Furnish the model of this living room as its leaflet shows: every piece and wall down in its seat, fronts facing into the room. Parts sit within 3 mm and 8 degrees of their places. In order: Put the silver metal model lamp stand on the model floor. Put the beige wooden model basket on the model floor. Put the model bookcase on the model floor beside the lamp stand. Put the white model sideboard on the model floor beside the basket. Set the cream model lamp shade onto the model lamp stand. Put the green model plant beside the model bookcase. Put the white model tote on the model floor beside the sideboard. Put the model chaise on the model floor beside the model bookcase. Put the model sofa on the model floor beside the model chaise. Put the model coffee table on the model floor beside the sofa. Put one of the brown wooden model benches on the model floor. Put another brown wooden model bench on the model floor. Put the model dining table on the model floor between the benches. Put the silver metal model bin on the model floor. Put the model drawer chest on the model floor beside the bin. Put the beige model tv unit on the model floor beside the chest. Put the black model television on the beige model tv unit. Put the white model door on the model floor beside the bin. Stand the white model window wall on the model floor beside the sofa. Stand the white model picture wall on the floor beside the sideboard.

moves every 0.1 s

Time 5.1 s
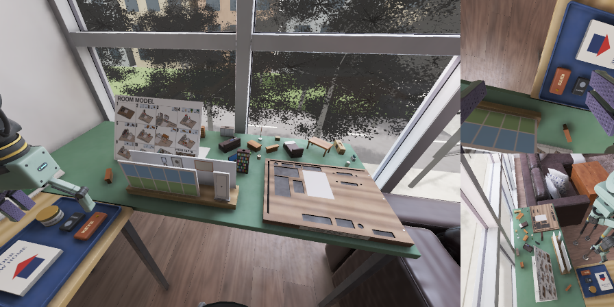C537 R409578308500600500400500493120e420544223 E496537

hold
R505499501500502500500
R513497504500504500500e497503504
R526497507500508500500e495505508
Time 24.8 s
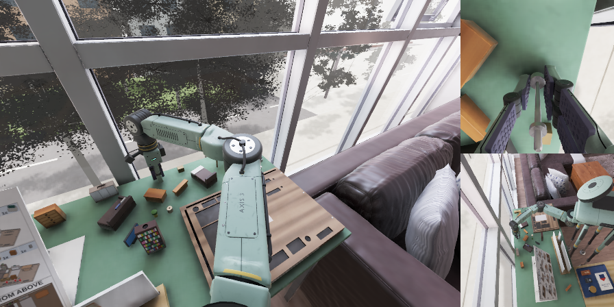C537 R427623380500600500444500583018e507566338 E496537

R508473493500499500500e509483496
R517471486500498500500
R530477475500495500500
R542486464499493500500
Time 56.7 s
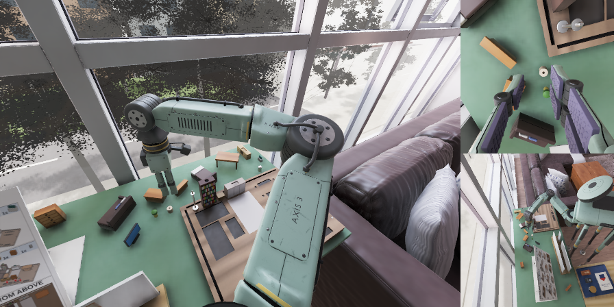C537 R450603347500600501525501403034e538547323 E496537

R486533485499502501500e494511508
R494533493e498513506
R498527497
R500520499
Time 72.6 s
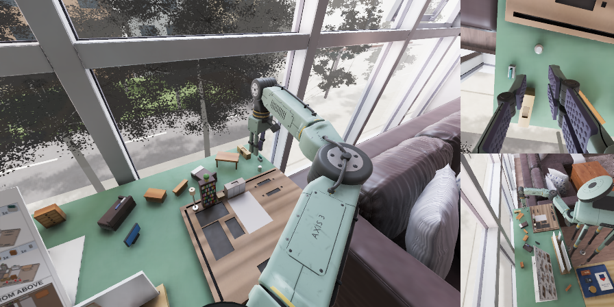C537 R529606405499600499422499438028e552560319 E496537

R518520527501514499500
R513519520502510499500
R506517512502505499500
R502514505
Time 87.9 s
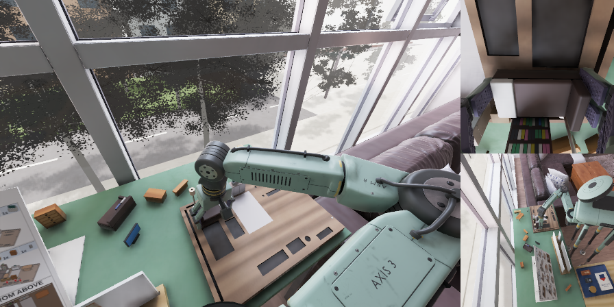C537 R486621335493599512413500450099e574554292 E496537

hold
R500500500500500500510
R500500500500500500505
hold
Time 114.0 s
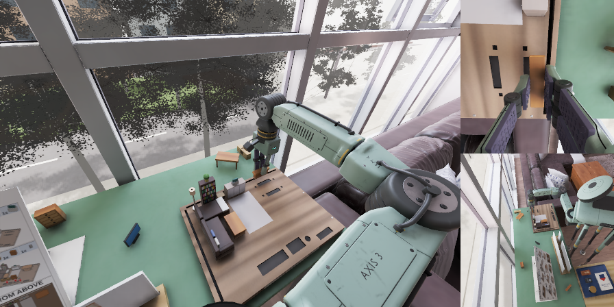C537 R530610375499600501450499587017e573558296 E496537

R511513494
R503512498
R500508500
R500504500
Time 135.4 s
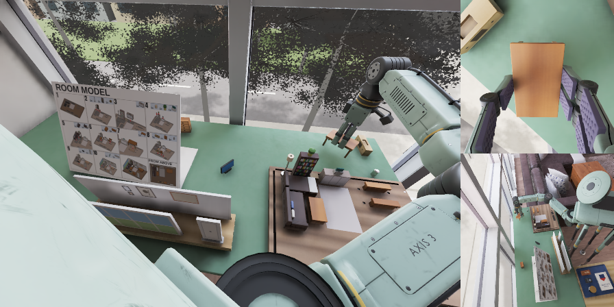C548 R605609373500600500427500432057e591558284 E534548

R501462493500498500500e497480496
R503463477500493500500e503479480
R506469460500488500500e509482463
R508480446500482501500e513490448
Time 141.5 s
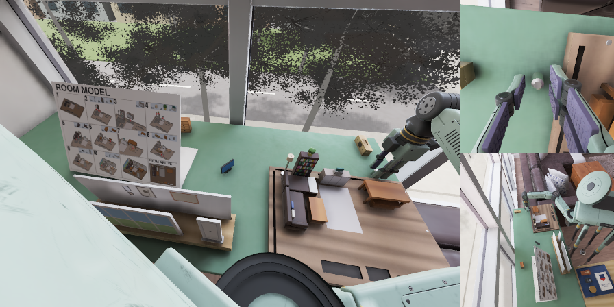C548 R627620343500600500492500400032e599566258 E534548

R500505500
hold
hold
R500500500500500500468
hold
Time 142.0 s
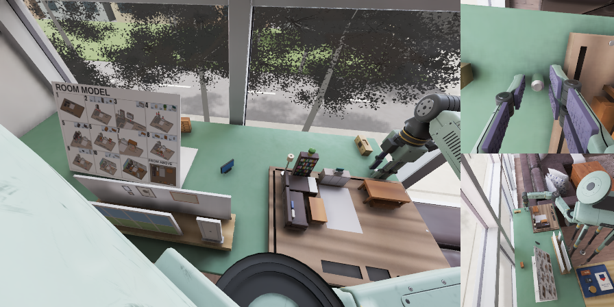C548 R627621343500600500492500400030e599567258 E534548

hold
hold
hold
hold
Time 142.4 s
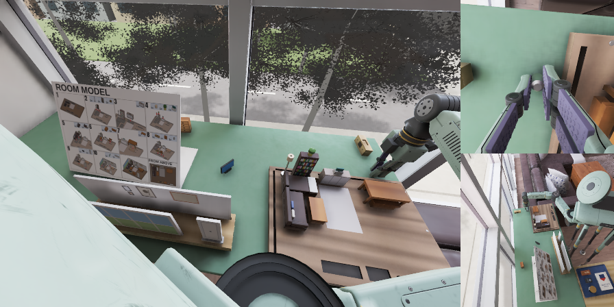C548 R627621343500600500492500400014e599567258 E534548

hold
hold
hold
hold
R500492500
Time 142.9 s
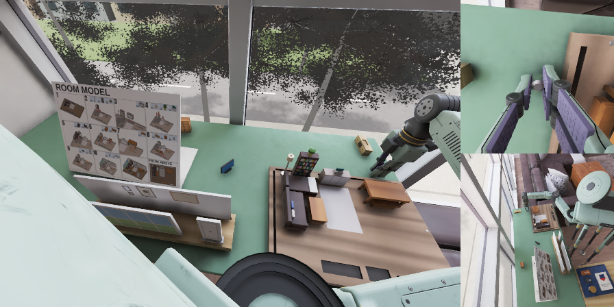C548 R627621343500600500492500400014e599567258 E534548

R500482499e499489501
R499469498e498483500
R497461493e497478494
R492458480
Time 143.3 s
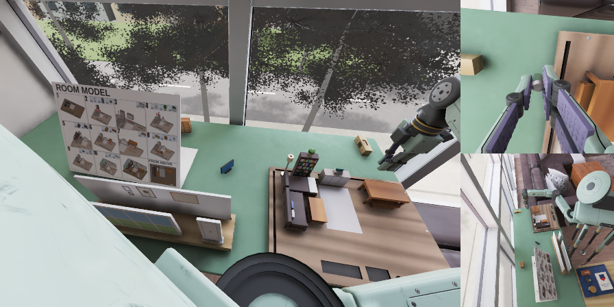C548 R626608341500600500492500400014e598561257 E534548

R487462466
R483473452500501501500e497487451
R479486444500502501500e495493442
R477494439e492499438
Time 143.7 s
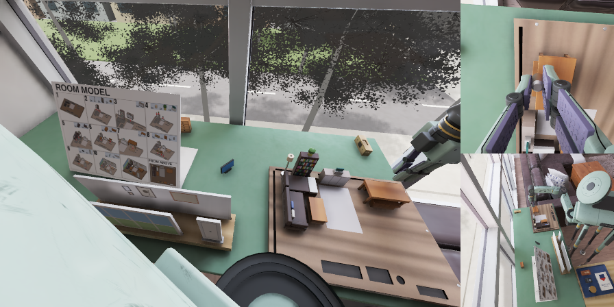C548 R618598321501600501490501401014e597555238 E534548

R476498439499502501500e488502439
R477501439e480491439
R477503438499502501500e473487438
R476504438499502502500e470494439
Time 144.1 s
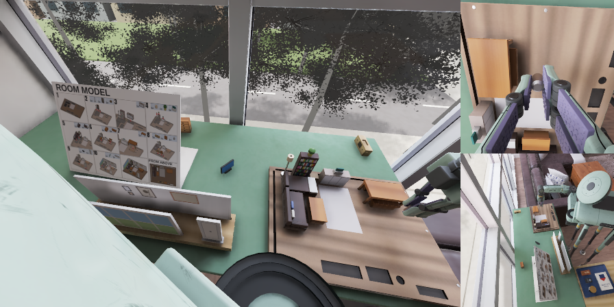C548 R609598296501600501487501401014e589552212 E534548

R476505438499502502500e469505442
R478505443e469510449
R480508446499501501500e467513452
R484515456500501501500e470514461
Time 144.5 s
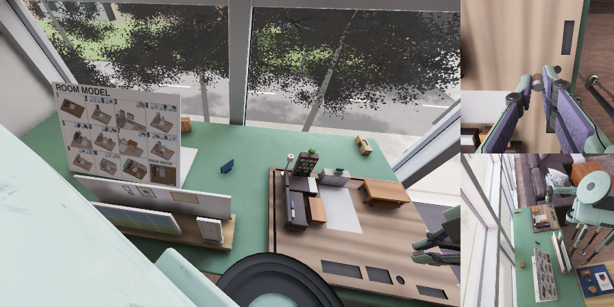C548 R600600273501600500485500401014e576556190 E534548

R488522468500501501500
R493527482
R497526492
R499521498
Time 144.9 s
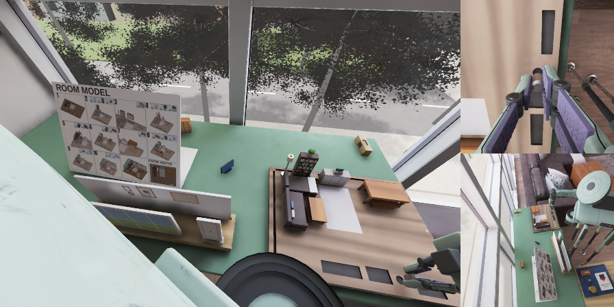C548 R598611266499600500485500401014e569563182 E534548

R499514500
R500508500
hold
hold
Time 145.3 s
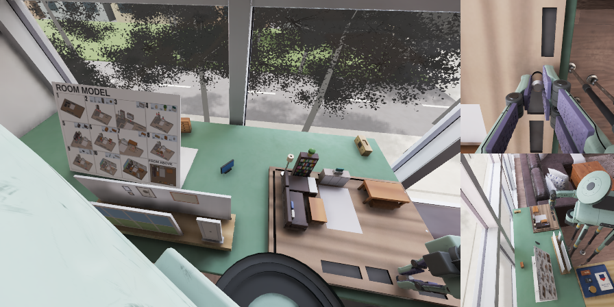C548 R598614266500600500485500401014e569565181 E534548

R500501500
hold
R500500500
hold
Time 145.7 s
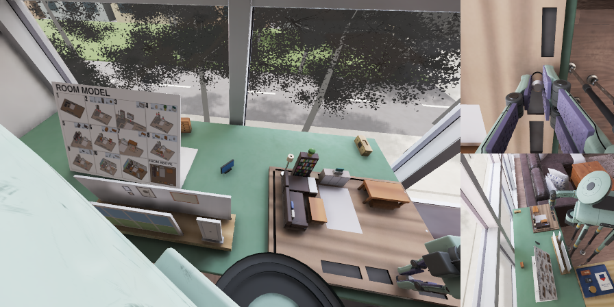C548 R598614266500600500485500401014e569566181 E534548

hold
R500502500
R500503500e498497498
R500504500e499497500
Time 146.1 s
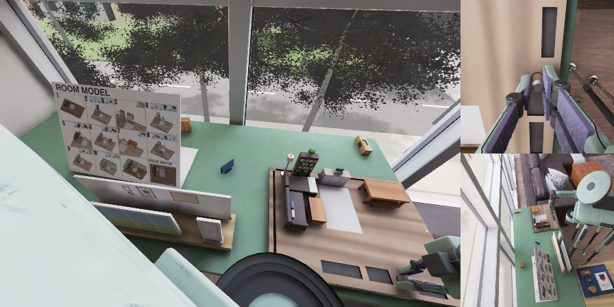C548 R598615266500600500485500401014e569565181 E534548

R500504500
R500504500
R499504500
hold
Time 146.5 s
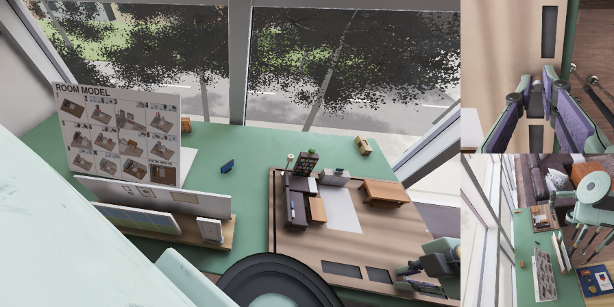C548 R597616266500600500485500401014e569565181 E534548

R500501500
hold
hold
R500500500500500500510
R500500500500500500507
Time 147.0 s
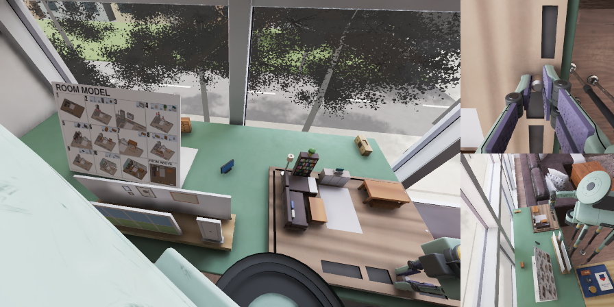C548 R598616266500600500485500401017e569566181 E534548

hold
hold
hold
hold
R500491500
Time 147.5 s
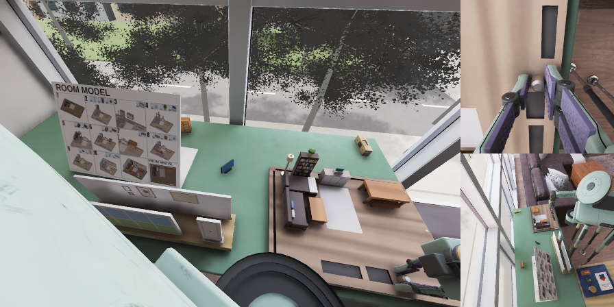C548 R598616266500600500485500401021e569566181 E534548

R499481501
R493472507
R485468514500500500523e506479511
R472473527e512476518
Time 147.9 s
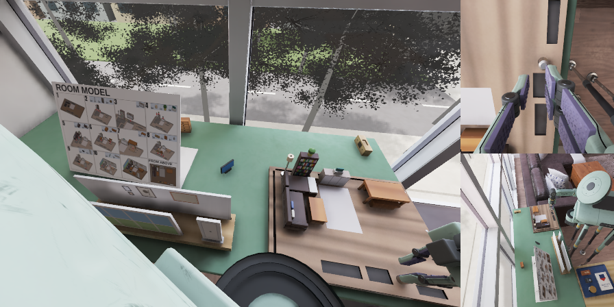C548 R593605270500600500485500401022e570560183 E534548

R460482538500499501500e519477527
R452490546e524478534
R451495547500499502500e526479541
R450497548e526478547
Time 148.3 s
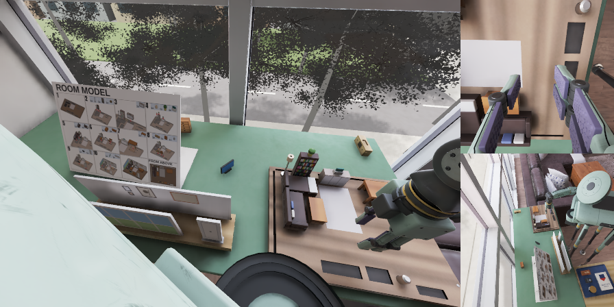C548 R574601289499600500486500401044e579551196 E534548

R450498548501499502500e524478553
R450499547501498502500e524485558
R449499547501498502500e526496567
R449499548501498503500e524503573
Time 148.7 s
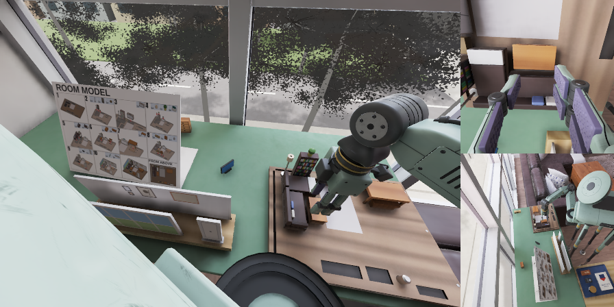C548 R554600308497600500488500401044e590544221 E534548

R451499547e518505575
R450499547501499502500e511505579
R449500548501498502500e504508582
R449500547501498502500
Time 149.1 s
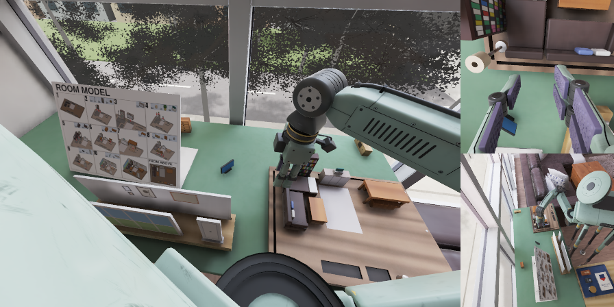C548 R533599327495600500491499400044e594545253 E534548

R448500547501498503500
R449500547e483509574
R450500547501499502500e478510570
R449500547501498502500e470502564
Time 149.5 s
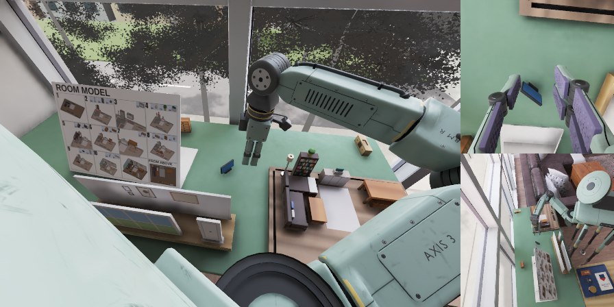C548 R512599346492600500493499400044e587547284 E534548

R449500548501498502500e464497558
R450500546501499502500e462499553
R450500546501499502500e459501549
R449500547502498502500e455502547
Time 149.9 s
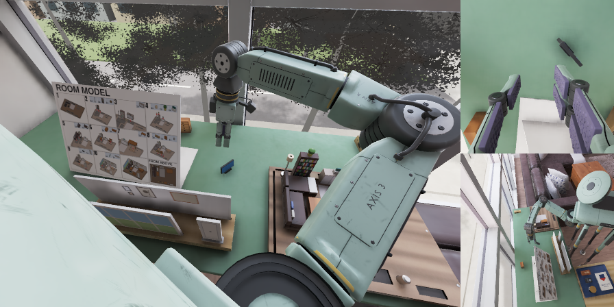C548 R491599365490599499495499400044e571546307 E534548

R450500547e453504542
R451499547502499502500e449504539
R451500547501499502500e446506535
R453500545e445507530
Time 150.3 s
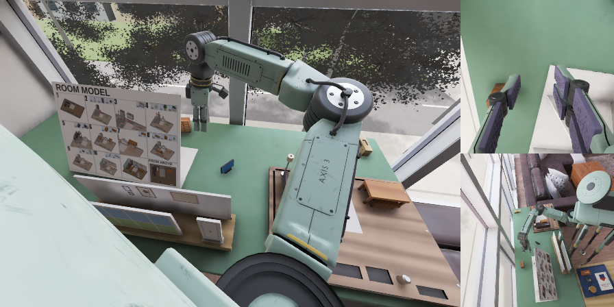C548 R471599384488599499497499400044e549548324 E534548

R455500543501499501500e443507526
R460500539502499501500e447507520
R467501533e453507514
R473504528e458508511
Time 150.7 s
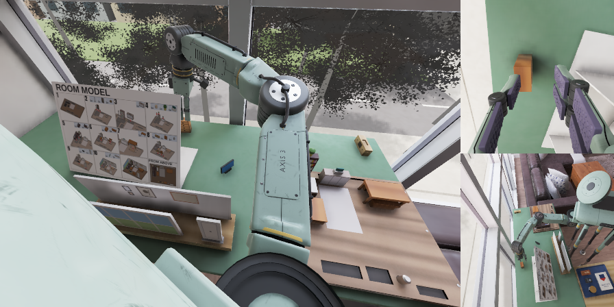C548 R455598398487599499498499400044e526551333 E534548

R479506522e468508506
R488509514501500501500e482506504
R497511506
R501508502
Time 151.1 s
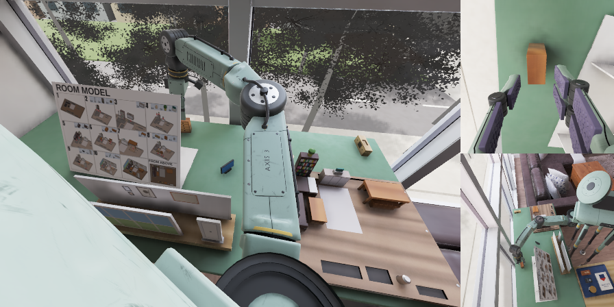C548 R450602403486599500498499400044e517554335 E534548

hold
hold
R501504501
R501509501
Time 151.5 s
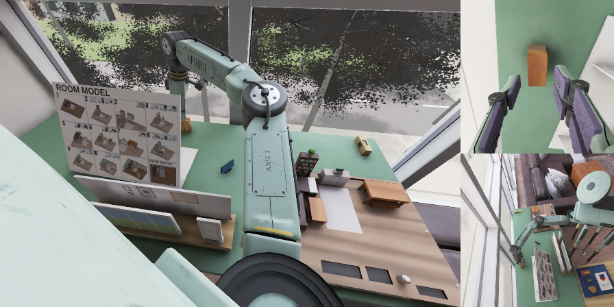C548 R450603403486599500498500400044e518554335 E534548

R501515500500499500500
R501516500
R501515500
R500514500
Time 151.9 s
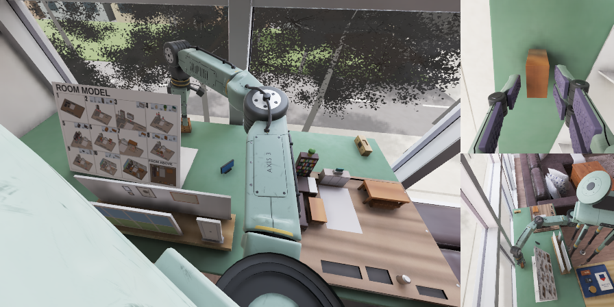C548 R451610403486599500499500400044e519557336 E534548

R500511500
R500507500
R500503500
hold
